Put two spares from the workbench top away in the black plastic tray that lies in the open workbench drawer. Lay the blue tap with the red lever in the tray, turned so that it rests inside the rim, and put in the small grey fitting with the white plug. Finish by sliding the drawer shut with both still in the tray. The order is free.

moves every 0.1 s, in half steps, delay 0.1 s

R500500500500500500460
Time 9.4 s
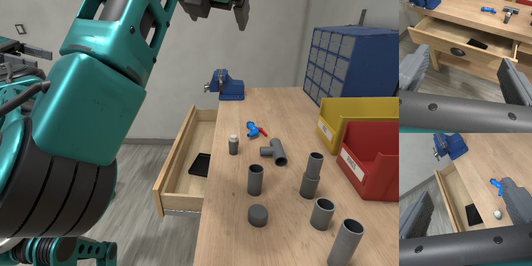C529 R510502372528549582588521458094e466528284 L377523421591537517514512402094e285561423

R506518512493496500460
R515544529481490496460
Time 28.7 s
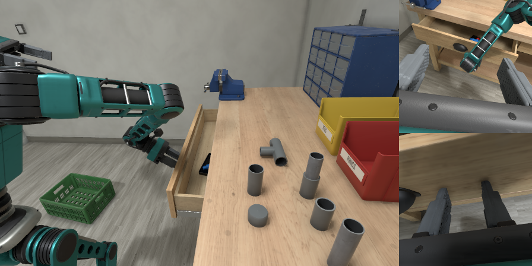C529 R477628418582557488485500401043e474551388 L377523421591537517514512402094e285562424

R599500485
R599500485
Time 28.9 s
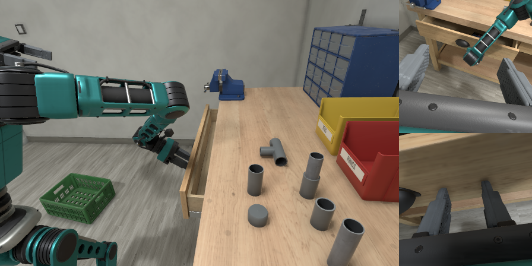C529 R487628417581557488485500401043e478549383 L377523421591537517514512402094e285562424

R599500485
R595500484
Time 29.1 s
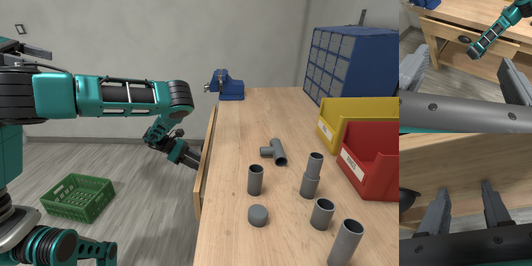C529 R497628415581557488485500401043e481547379 L377523421591537517514512402094e285562424

R586500485
R575500487
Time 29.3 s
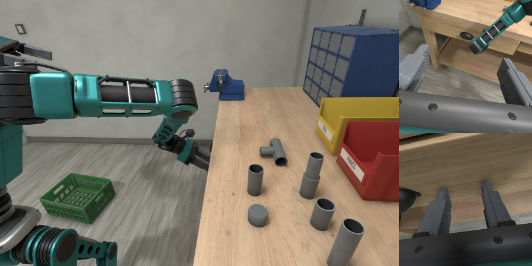C529 R508628413581557488485500401043e485545373 L377523421591537517514512402094e285562424

R560498490
R546498492
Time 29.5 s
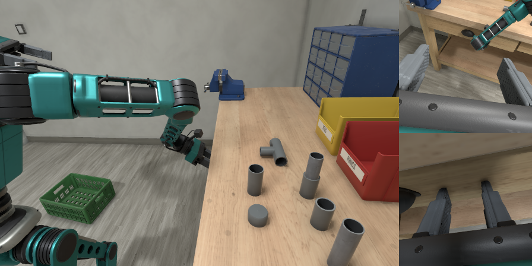C529 R512628413582557488485500401043e485544372 L377523421591537517514512402094e285562424

R535498494
R529498495
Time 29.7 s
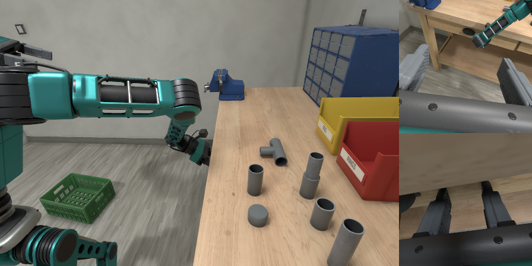C529 R517628412581557488485500401043e486544370 L377523421591537517514512402094e285562424

R524498495
R517498498
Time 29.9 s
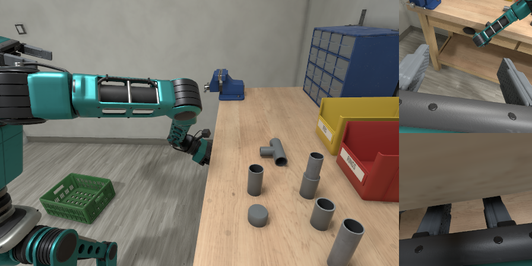C529 R518628412581557488485500401043e487544369 L377523421591537517514512402094e285562424

hold
hold
R487498500e496496512
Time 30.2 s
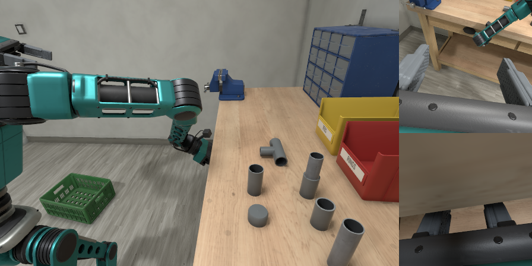C529 R519628412581557488485500401043e487544369 L377523421591537517514512402094e285561424

R461498505
R429500514
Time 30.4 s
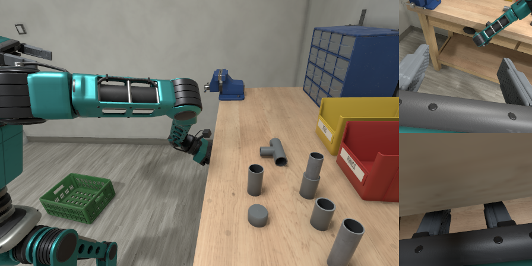C529 R518628412582556487485500401043e486543370 L378523421591537517514512402094e285561424

R416502512
R415502513
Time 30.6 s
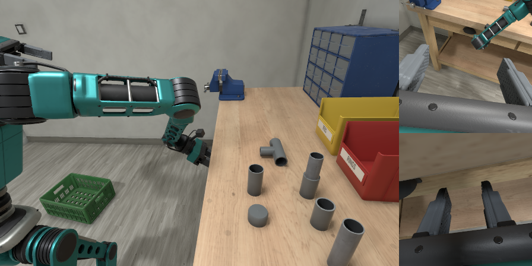C529 R510628413582556488485500401043e485544373 L377523421591537517514512402094e285561423

R423500512
R455500506
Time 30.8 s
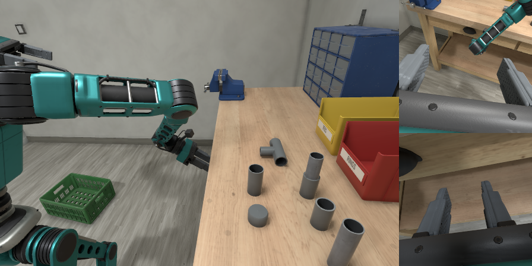C529 R501628414582556488485500401043e483546376 L378523421591537517514512402094e285561423

R486500502
hold
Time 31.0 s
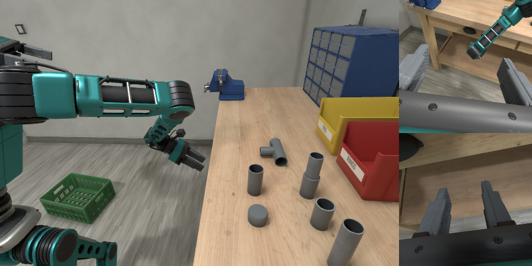C529 R495628415582556488485500401043e482547378 L377523421591537517514512402094e285561423

hold
hold
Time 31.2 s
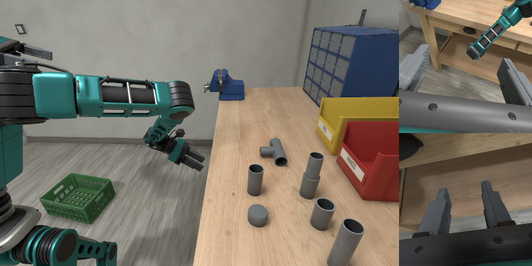C529 R495628415582556488485500401043e481547378 L378523421591537517514512402094e285561423

hold
hold
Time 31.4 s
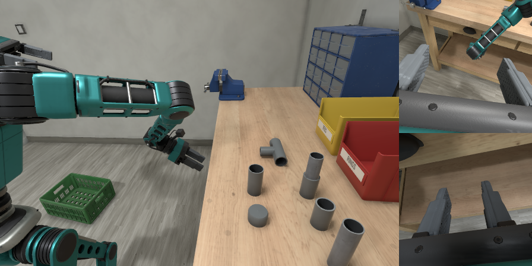C529 R495628415582556488485500401043e481547378 L377523421591537517514512402094e285561423

hold
hold
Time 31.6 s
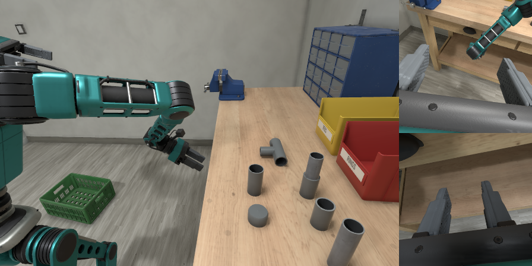C529 R495628415582556488485500401043e481547378 L377523421591537517514512402094e285561423

hold
hold
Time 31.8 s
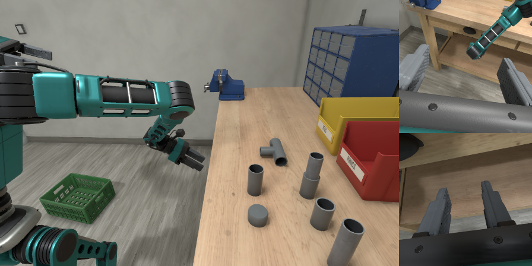C529 R495628415582556488485500401043e481547378 L377523421591537517514512402094e285561423

done
